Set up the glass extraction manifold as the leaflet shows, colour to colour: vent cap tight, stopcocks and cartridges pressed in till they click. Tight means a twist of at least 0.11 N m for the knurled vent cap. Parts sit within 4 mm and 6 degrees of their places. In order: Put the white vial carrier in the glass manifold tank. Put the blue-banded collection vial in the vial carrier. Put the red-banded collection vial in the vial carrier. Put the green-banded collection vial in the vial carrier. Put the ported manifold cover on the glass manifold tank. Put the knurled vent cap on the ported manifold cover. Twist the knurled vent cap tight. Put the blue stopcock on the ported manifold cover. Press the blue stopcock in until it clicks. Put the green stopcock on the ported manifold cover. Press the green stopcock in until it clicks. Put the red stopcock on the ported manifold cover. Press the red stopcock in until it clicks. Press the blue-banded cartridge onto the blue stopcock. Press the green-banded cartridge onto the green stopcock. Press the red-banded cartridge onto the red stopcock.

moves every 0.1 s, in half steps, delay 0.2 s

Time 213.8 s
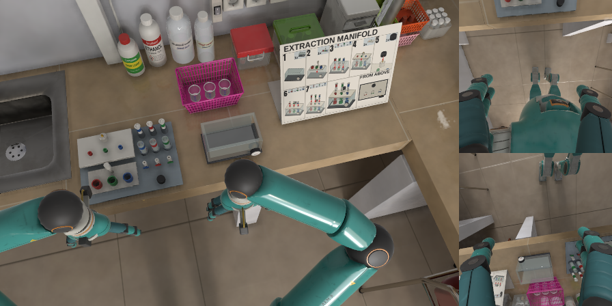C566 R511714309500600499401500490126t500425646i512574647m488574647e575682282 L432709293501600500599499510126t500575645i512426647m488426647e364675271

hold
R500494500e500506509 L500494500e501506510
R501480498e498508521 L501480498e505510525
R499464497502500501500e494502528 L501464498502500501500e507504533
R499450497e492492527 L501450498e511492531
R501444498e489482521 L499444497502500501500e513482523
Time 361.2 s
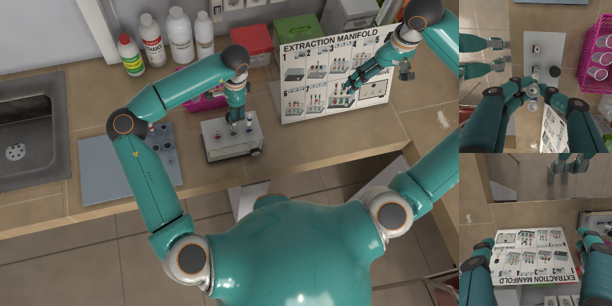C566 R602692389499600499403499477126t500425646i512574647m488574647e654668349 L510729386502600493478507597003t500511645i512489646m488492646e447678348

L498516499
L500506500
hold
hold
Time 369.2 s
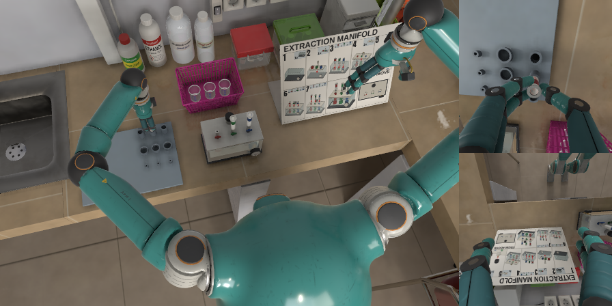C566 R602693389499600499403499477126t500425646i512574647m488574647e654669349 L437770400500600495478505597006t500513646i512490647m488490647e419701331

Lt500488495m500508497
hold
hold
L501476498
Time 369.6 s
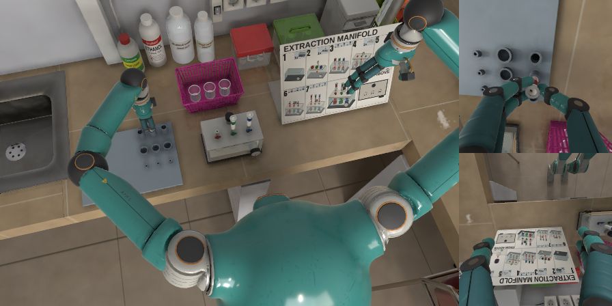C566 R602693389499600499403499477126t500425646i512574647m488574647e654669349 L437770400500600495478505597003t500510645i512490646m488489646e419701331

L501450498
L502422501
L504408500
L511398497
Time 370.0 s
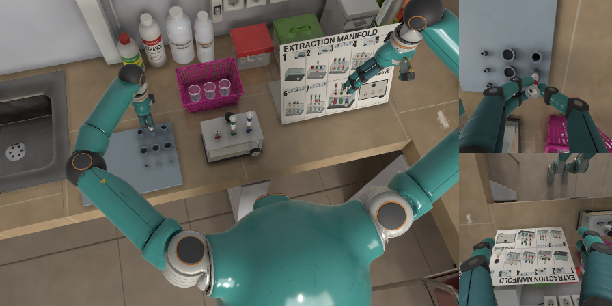C566 R602692389499600499403499477126t500425646i512574647m488574647e654669349 L437763400500600495478505597003t500510645i512490646m488489646e419698330

L517400493
L532404492m500510496e512452499
L545410488
L562426481
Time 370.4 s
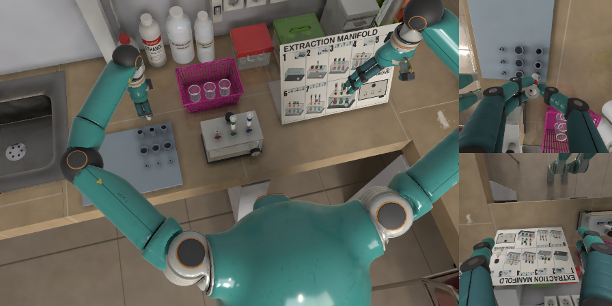C566 R602693389499600499403499477126t500425646i512574647m488574647e654669349 L440741399500600495478505597003t500510645i512490646m488489646e419690330

L578444478
L590466476
L597482473
L599494472
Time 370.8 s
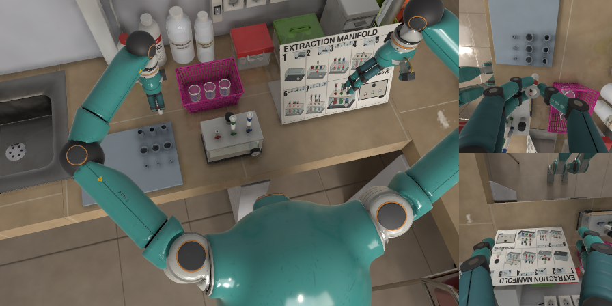C566 R602692389499600499403499477126t500425646i512574647m488574647e654669349 L454727395500600495478505597003t500510645i512490646m488490646e423682331

L599498472498500499500
L600500474
L598502473
L591506474e536490526
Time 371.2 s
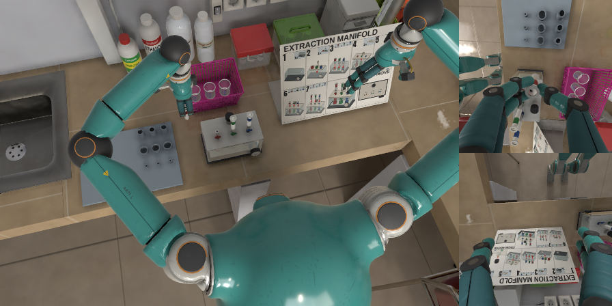C566 R602693389499600499403499477126t500425646i512574647m488574647e654669349 L476725389500600494478506597003t500510645i512490646m488490646e427680335

L580508477e535490523
L556514485
L530520491498502499500
L511514497
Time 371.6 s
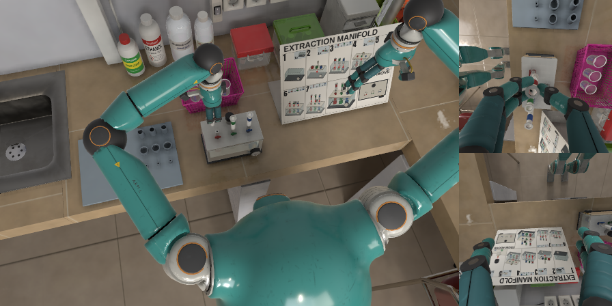C566 R602692389499600499403499477126t500425646i512574647m488574647e654669349 L495727383500600494478506597003t500510645i512490646m488490646e435678341

hold
L500500500
hold
L499502502501500498500
L496514500502500496500
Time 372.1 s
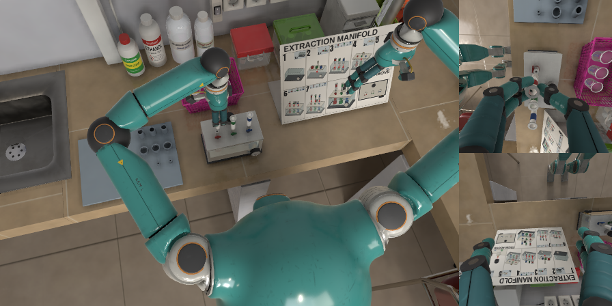C566 R602693389499600499403499477126t500425646i512574647m488574647e654669349 L497729383500600493479507598003t500510645i512490646m488490646e437679342

L491524500502500496500
L494518499502500496500
hold
L500500500
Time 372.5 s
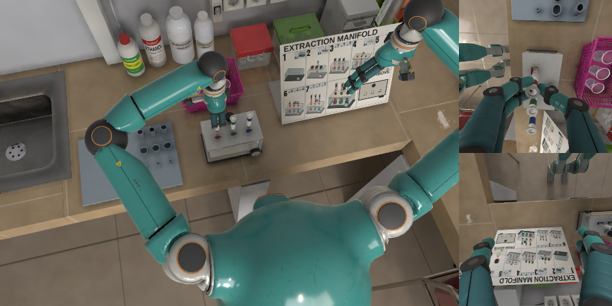C566 R602693389499600499403499477126t500425646i512574647m488574647e654669349 L496732383502600494479506598003t500510645i512490646m488490646e435680342

hold
hold
L500506500
L498512499
L498516499
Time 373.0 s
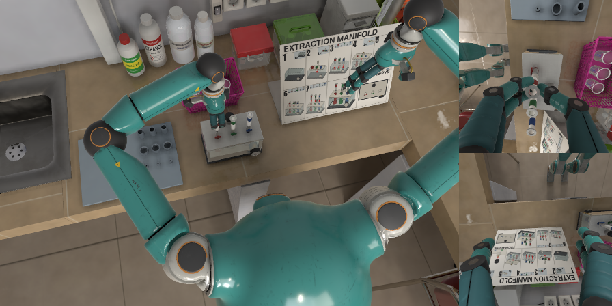C566 R602692389499600499403499477126t500425646i512574647m488574647e654669349 L496732383503600495479506598003t500510645i512490646m488490646e434681341

L500518500
L500524500
L498530499
L498526499
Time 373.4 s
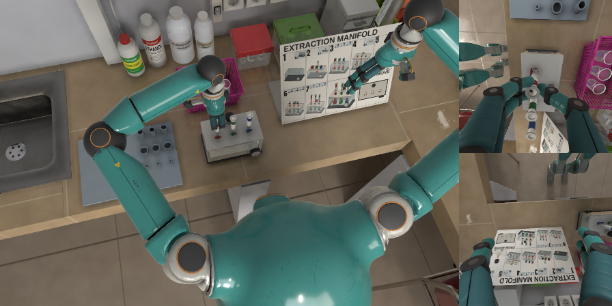C566 R602692388499600499403499477126t500425646i512574647m488574647e654669349 L496735383503600495479505598002t500510644i512490646m488490646e434682341

hold
L498516499
hold
Lt500488494i500510496m500510496
L498520499t500485492i500512495m500512495
L498522499t500484492i500513495m500513495
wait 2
L497512501
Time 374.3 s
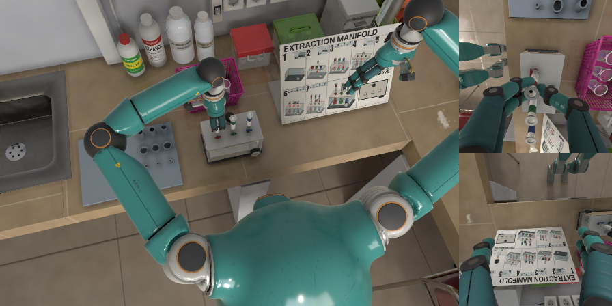C566 R602693388499600499403499477126t500425646i512574647m488574647e654669349 L496736383503600495479505598001t500509643i512491645m488490645e434683341

L497506501t500485493m500512495
L498506499499500502500t500491496i500507497m500507497
L500506500t500503500i500497500m500497500
Lt500511501i500490501m500491501
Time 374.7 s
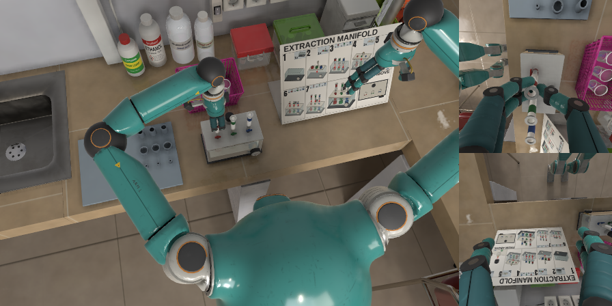C566 R602693388499600499403499477126t500425646i512574647m488574647e654669349 L496736383503600495479506598001t500509644i512491645m488490645e434683341

Lt500512502i500489502m500490502
Lt500510502i500489502m500491502
Lt500504501i500495501m500496501
Li500499500m500499500
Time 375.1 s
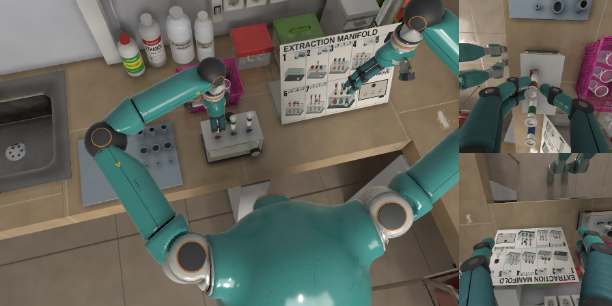C566 R602692389499600499403499477126t500425646i512574647m488574647e654669349 L496737383503600495479506598017t500517645i512484646m488483646e434683342

L500496500
L500478500
L498458499
L494446494
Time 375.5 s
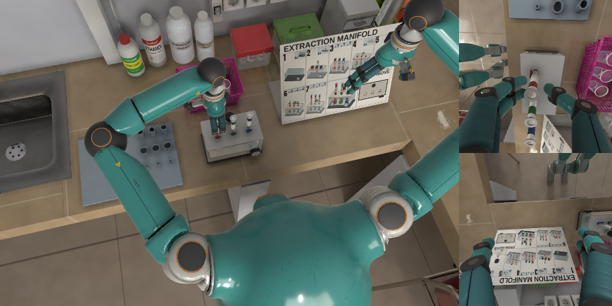C566 R602692389499600499403499477126t500425646i512574647m488574647e654669349 L496737383503600495479506598025t500522646i512479647m488480647e434683342

L485444490t500504500i500497500m500496500
L463450476t500512500i500488500m500488500
L440460463500498500500t500520500i500480500m500480500
L427472454t500518500i500481500m500481500
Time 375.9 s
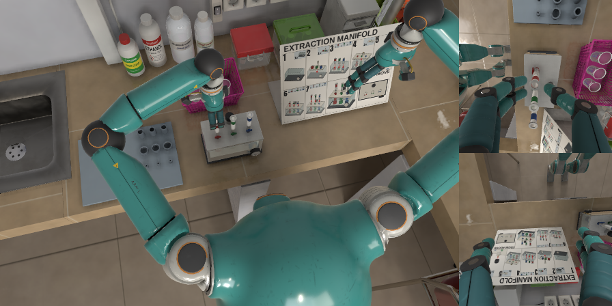C566 R602692389499600499403499477126t500425646i512574647m488574647e654669349 L494726382503600495479506598026t500522646i512479647m488479647e434678340

L424480452
L438488460m500494499e456494447
L456492472e472494460
L478496486497500501500e488496480
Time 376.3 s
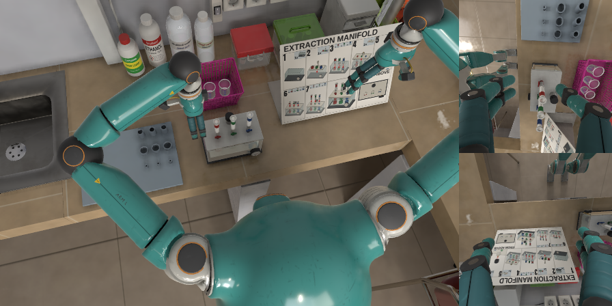C566 R602692389499600499403499477126t500425646i512574647m488574647e654669349 L480719373503600495478505597066t500542646i512459647m488459647e422676328

hold
hold
hold
hold
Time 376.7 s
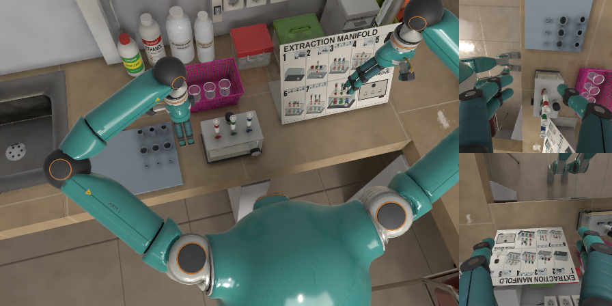C566 R602693389499600499403499477126t500425646i512574647m488574647e654669349 L474718369503600494478506597069t500544646i512457647m488457646e419675322

hold
hold
hold
hold
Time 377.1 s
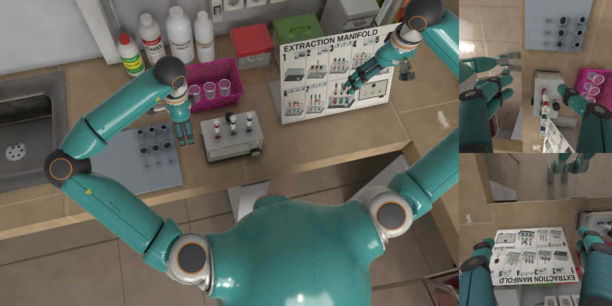C566 R602692389499600499403499477126t500425646i512574647m488574647e654669349 L474718369503600494478506597069t500544646i512457647m488457646e419675322

hold
hold
hold
hold
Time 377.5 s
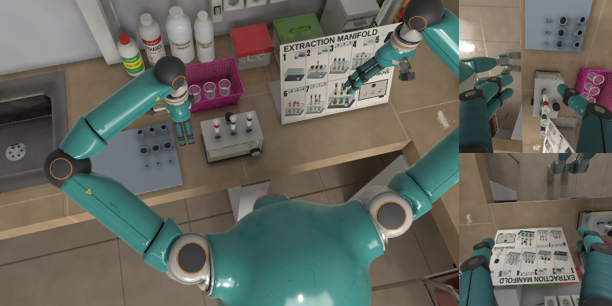C566 R602692389499600499403499477126t500425646i512574647m488574647e654669349 L474718369503600494478506597069t500544646i512457647m488457646e419675322

done
